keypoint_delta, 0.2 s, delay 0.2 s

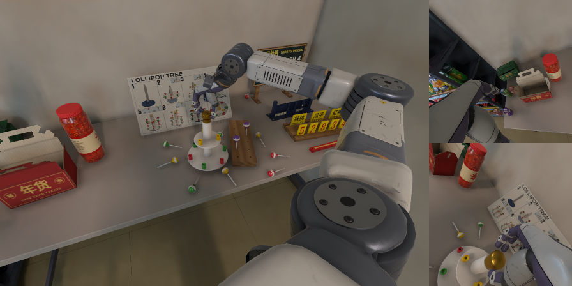R -28 393 599, 1 100 0, -79 1 62, 41, tips 15 19 124, 24 75 125, 6 75 125, -10 40 66, -22 39 59. L -482 84 237, 0 100 0, 75 0 -66, 96, tips 15 12 123, 21 -106 124, 4 -106 125, -13 -107 122, -28 -104 102. Base. Head -48 42. Camera 631, 0 66 75, 100 0 0

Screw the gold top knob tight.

R500500500517500543483500458t500500500i501500500m501501500r500500500l500500500 L500500500 B500500500 E501500
